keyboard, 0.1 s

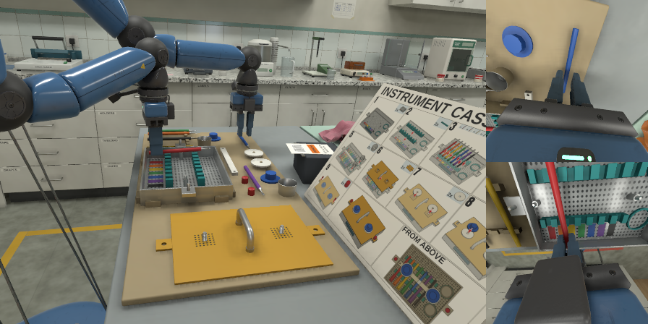R -201 289 764, 0 100 0, 35 -1 -94, 9. L 22 307 1012, 0 100 0, 97 0 23, 18. Base. Camera 355, 2 38 93, 100 -6 0

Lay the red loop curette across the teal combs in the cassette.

R> a2 f1 w10 e2 x9
